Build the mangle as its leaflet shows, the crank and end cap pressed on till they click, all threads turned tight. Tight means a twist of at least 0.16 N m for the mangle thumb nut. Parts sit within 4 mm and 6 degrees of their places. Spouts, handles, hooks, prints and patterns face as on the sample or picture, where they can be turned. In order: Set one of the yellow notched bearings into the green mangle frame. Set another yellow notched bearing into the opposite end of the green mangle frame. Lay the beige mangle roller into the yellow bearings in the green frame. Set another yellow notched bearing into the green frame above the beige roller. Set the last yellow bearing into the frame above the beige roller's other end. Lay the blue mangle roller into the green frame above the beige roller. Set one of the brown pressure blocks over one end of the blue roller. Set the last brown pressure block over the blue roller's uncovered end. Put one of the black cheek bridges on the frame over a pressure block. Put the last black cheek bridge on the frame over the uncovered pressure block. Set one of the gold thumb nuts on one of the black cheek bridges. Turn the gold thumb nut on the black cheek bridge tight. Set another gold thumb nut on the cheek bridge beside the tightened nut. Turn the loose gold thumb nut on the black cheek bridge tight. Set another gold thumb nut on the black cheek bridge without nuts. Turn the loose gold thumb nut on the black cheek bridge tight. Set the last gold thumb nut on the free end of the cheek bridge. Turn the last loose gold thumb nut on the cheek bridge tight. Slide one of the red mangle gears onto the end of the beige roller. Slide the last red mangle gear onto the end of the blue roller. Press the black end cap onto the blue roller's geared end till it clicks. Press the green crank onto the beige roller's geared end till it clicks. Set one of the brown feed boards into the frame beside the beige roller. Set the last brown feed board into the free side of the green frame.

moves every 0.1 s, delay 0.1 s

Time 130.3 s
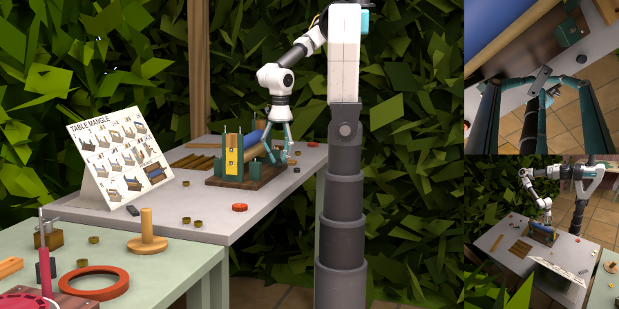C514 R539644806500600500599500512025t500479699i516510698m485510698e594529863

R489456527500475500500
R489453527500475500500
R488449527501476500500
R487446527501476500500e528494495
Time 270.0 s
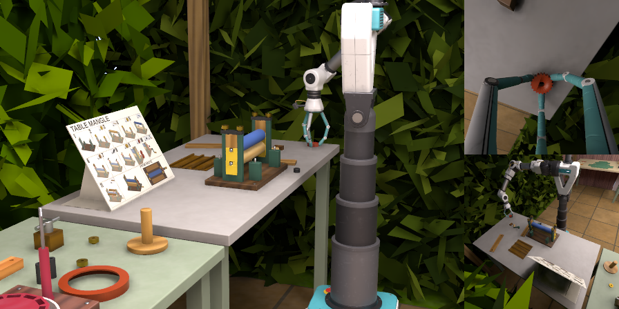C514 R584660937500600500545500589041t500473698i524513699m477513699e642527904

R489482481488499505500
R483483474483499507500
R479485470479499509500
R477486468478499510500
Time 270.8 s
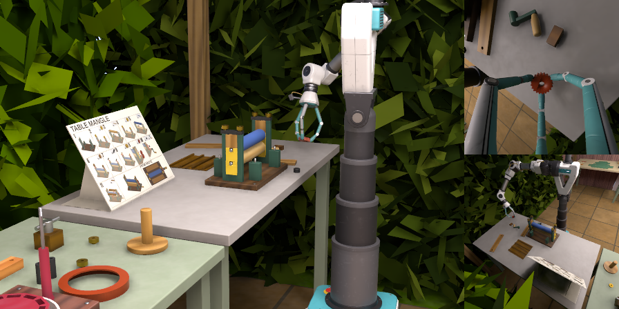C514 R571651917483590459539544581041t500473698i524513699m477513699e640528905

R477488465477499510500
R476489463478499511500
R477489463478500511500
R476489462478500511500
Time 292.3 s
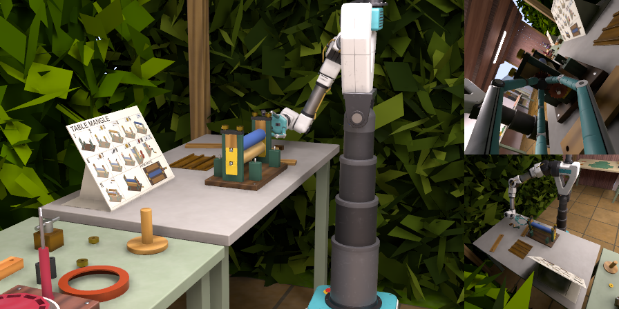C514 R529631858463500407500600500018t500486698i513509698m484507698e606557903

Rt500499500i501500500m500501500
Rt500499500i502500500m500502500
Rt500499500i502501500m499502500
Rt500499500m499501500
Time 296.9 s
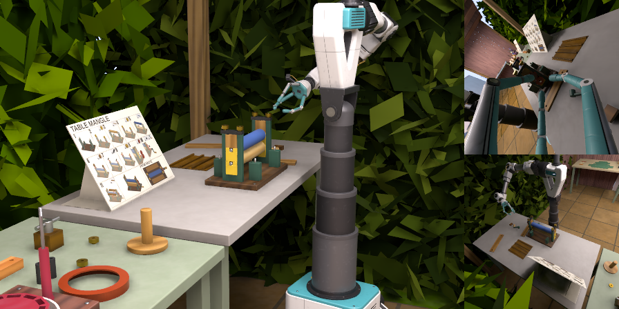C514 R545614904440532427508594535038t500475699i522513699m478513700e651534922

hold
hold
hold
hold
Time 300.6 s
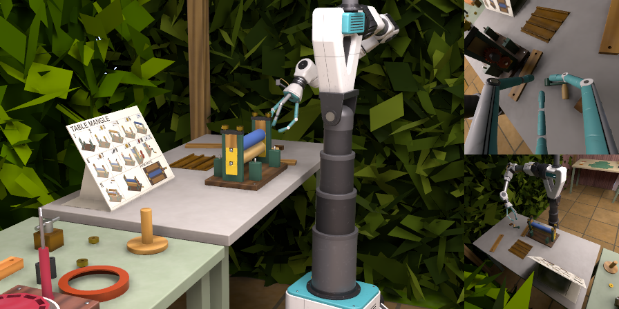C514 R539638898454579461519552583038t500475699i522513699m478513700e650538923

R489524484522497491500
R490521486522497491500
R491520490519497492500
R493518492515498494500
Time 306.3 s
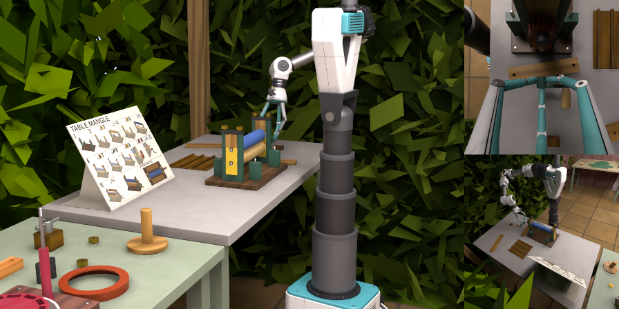C514 R536641874486594467438518576019t500485699i514509700m487508700e623544930

Rt500511497i483489492
hold
hold
hold
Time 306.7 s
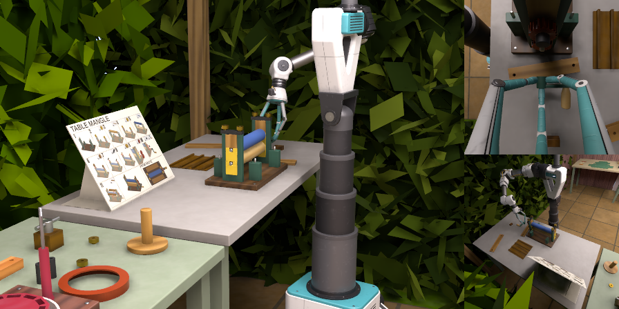C514 R536641874486594467438518576019t500484699i513508699m486508700e623544930

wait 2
R498499494501500500500
R496499489502500501500
R493499479503500502500
R490499473504500503500
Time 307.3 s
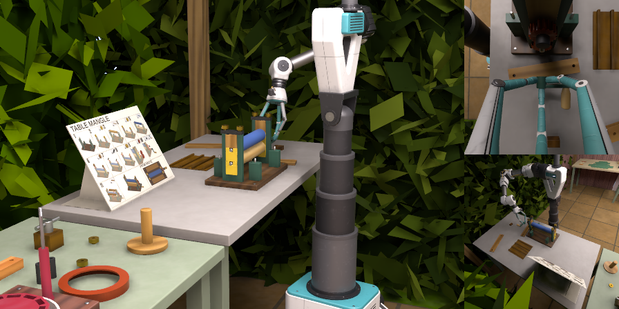C514 R536642873486594468438517576019t500484699i513508699m486508700e622544930

R489499469504500503500
R489499471503500503500
R491499476
R494499482
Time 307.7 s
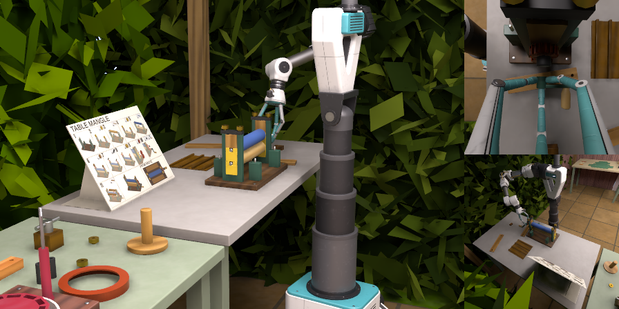C514 R532642864483594472437512577019t500484699i513508699m486508700e615546930

R496499487
R497499489
R497499491
R497499492
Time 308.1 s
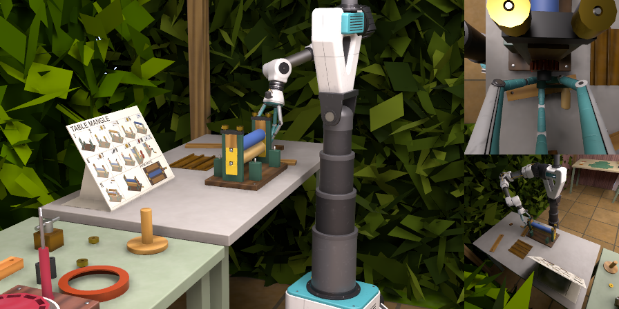C514 R530642860482594472437511577019t500484699i513508699m486508700e611547930

R498499494
hold
hold
hold
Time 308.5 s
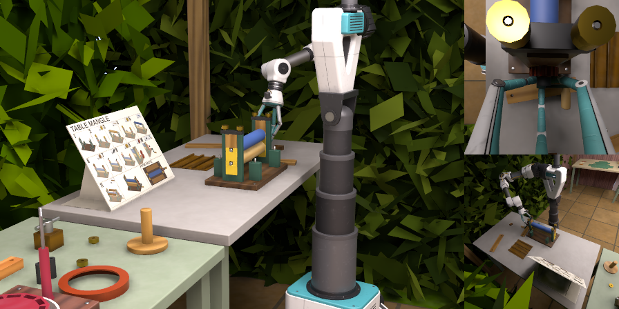C514 R530642858482594472437511577019t500484699i513508699m486508700e610548929

hold
hold
R500499498
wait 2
R498499495
R497499491
R496498488
R495498486
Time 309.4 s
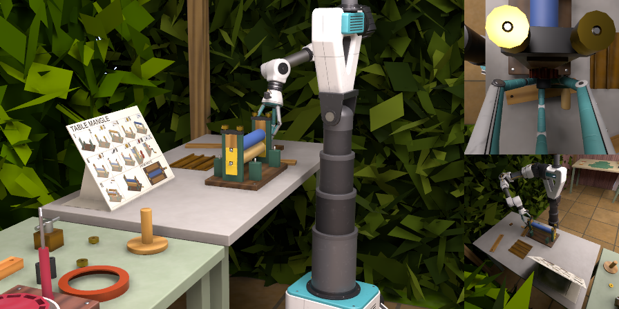C514 R529642857483594472437511577019t500485699i512509699m485508700e609548929

R494498484
R493498481t500510497i486487493e488501499
R492498479t500511496i487489494
R491498478
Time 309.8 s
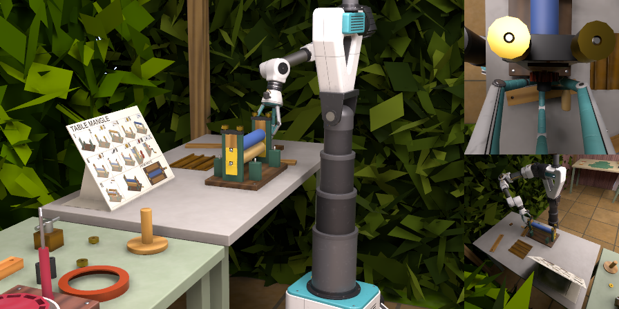C514 R529641856483595473437511577020t500488698i510512698m482512700e605548929

R490498479
hold
R492498484
R494499489
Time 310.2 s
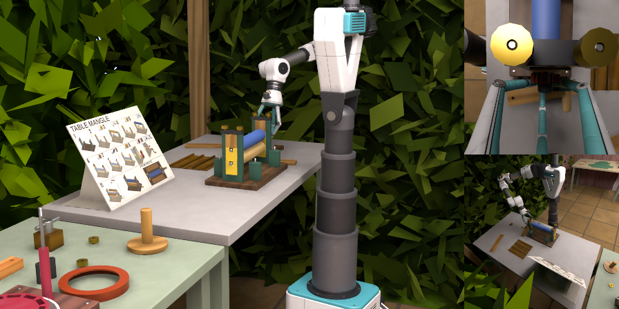C514 R529641856484595474437510577021t500490697i509514698m481513700e603548929

R496500495
R499500501
R501500505
R503501507
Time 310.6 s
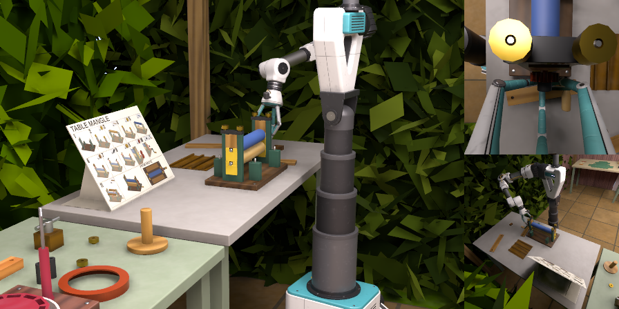C514 R529641857483595473437511577019t500487697i511511698m483511700e606548929

R503500508i486488494m520488493
R504500508i485490494m517490494
hold
hold
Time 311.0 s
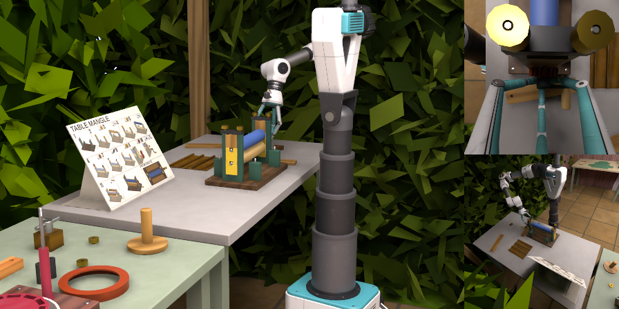C514 R530641859483594472437511577019t500485698i513509699m486509700e610547929

Rt500512496i483492493m515491494
hold
hold
R501500500
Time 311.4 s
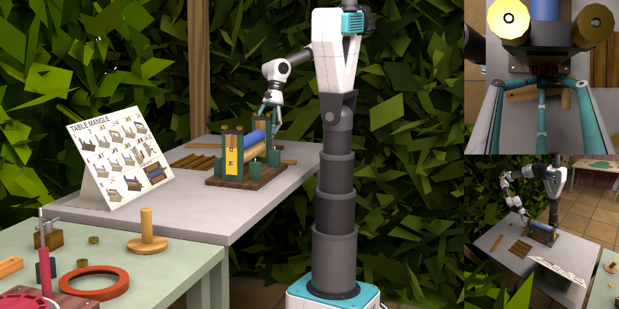C514 R530642859482594472437511577018t500485698i513509699m486508699e611547930

R500500498m513491495
R499500496
R499500495t500509497i487494495m510493496
Rt500503499i496498499m504498499
R499500496t500499500i501500500m501500500
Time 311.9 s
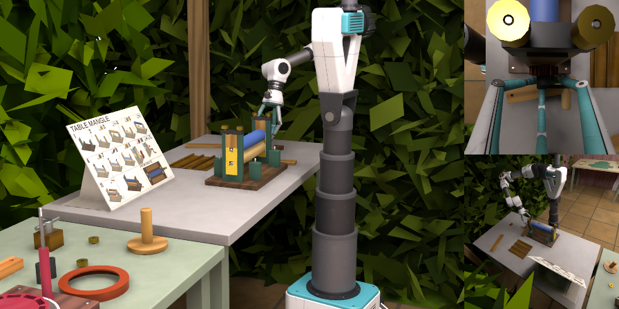C514 R530642859482594472437511577019t500486698i512510699m485509699e610547930

Rt500498500i502500500m500500499
Rt500498500i502500500m499500500
Rt500497500i502500500m499500500
Rt500495500i504501500m497502500
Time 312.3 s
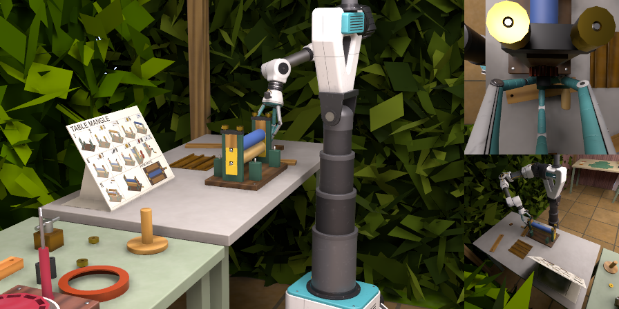C514 R530642858482594472437511577023t500483698i515511699m483510699e610548929

Rt500495501
Rm497502500
Ri502500500
hold
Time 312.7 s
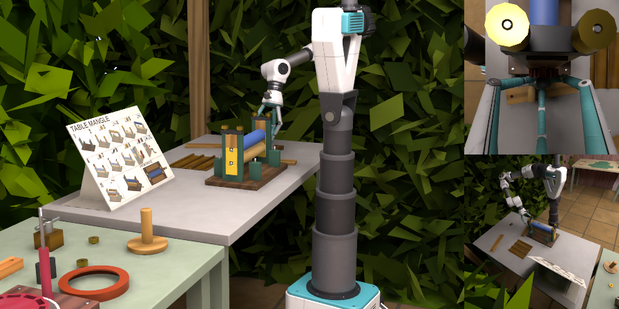C514 R529642858482594472437511577032t500478699i518512699m480512699e609548929

Rt500499500i502500500
hold
hold
hold
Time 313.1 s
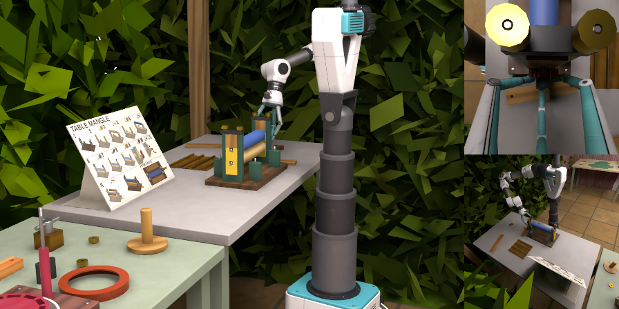C514 R529642858482594472437511577034t500477699i520512699m480512699e609548929

hold
hold
hold
hold
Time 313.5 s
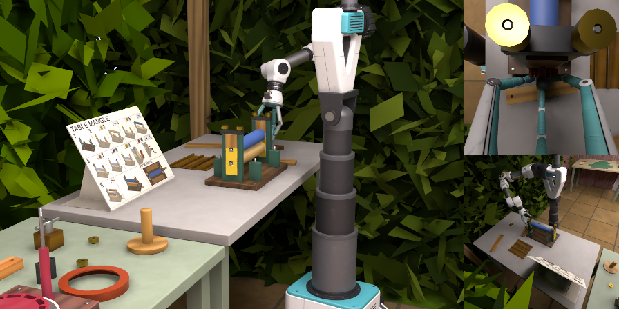C514 R529642858482594472437511577034t500477699i520512699m480512699e610548929

hold
hold
hold
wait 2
R502498503t500493500i506503500m494503500
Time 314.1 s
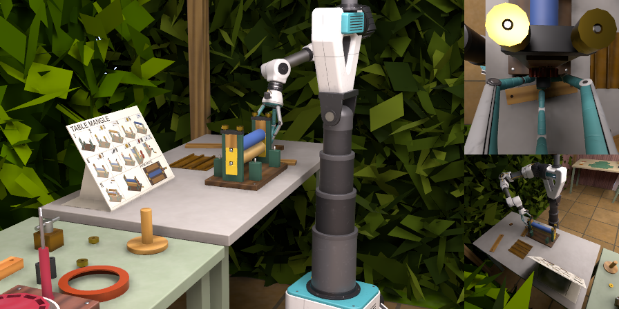C514 R529642858482594472437511577034t500477699i520512699m480512699e610548929

R504496509500501499500t500488500i511506500m489506500
R503490519501504498500t500484500i514508500m486508500
R501483528502507497500t500483500i515509500m485508500
R493478539503510495500t500486500i512507500m488507500
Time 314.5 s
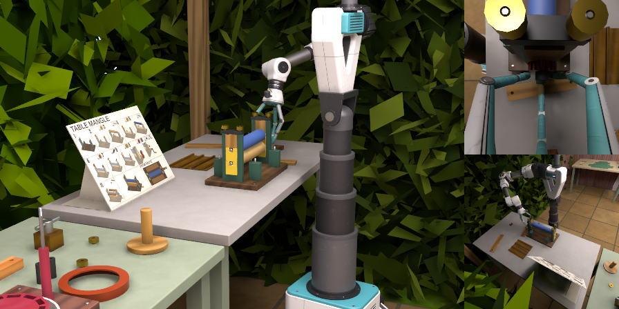C514 R530640863483595473440512579068t500459699i535520699m465520700e613546930

R484478546503512494500
R473485549503513493500e489489502
R464494549503513493500e476494501
R458501547503513494500e468497500
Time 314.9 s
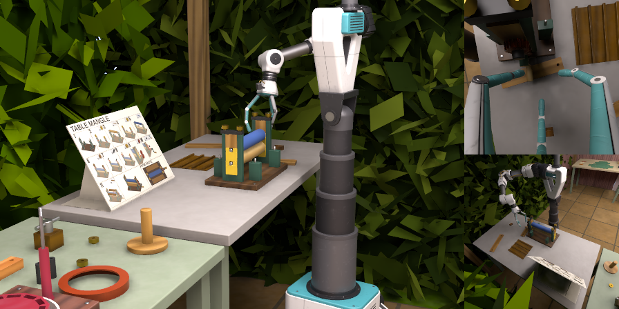C514 R523635879487597478452513587084t500451699i542524699m458524700e611542931

R454503546504513494500
R455502546504513495500
R457499547505513495500
R461497546505513495500
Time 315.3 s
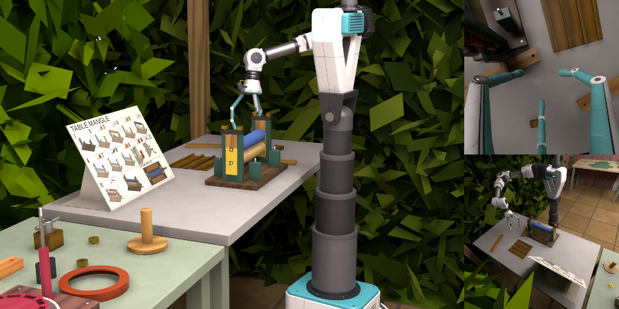C514 R509636895490598483467513593084t500451699i542524699m458524699e599542930

R465494544505512496500
R472494537504510497500
R479494529503507498500
R487496518
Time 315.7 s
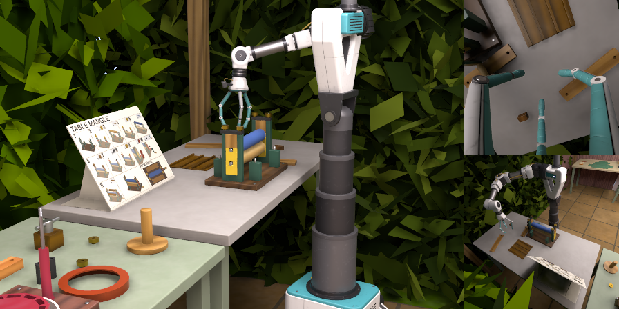C514 R498635909493599488479510597084t500451699i542524699m458524699e589542928

R493497509
hold
hold
hold
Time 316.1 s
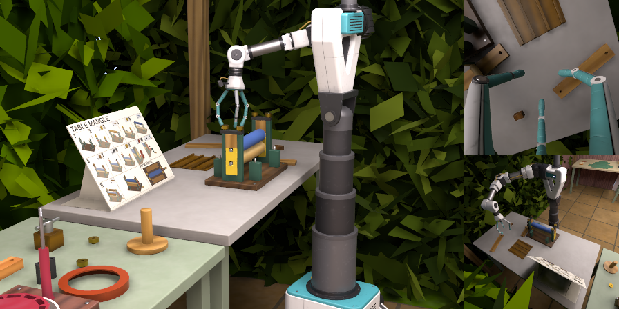C514 R497634912493599489480509597084t500451699i542524699m458524699e588542928

hold
R500503498e502510500
R500512498e503524499
R501523498e504538498
R501529499e503543498
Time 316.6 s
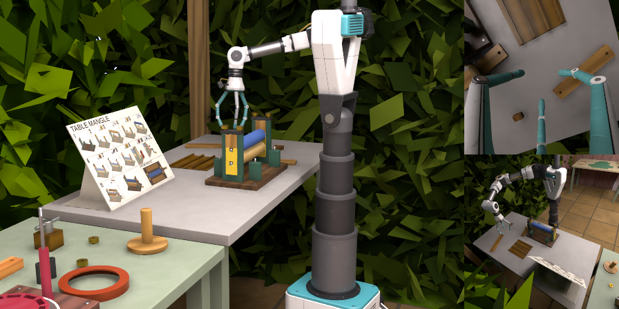C514 R496638911493599489480509597084t500451699i542524699m458524699e588547927

R501531499e503544498
R500528498e502540499
R500526498e502539499
R500523498e502537500
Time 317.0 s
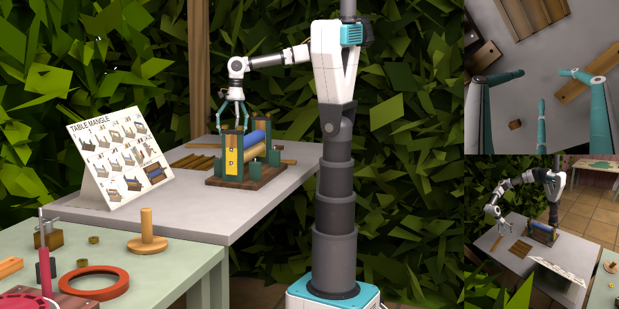C514 R496649911493599489480509597084t500451699i542524699m458524699e589561927

R501517499e503535501
Re502526500
hold
hold
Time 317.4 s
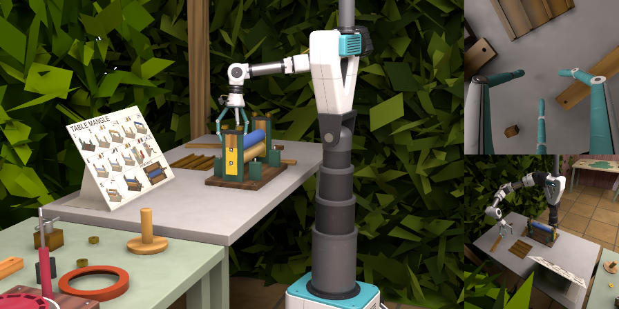C514 R497652912493599489480509597084t500451699i542524699m458524699e590570927

hold
hold
hold
R499495500
R497491502500501500500
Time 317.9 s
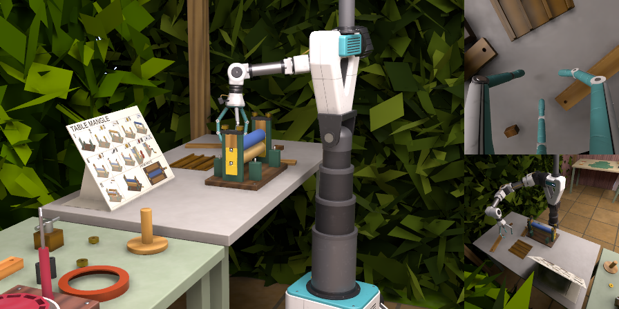C514 R496652912493599489480509597084t500451699i542524699m458524699e590570927

R491490508501503499500
R484494516502505498500
R474499527503507497500
R466503536504510497500
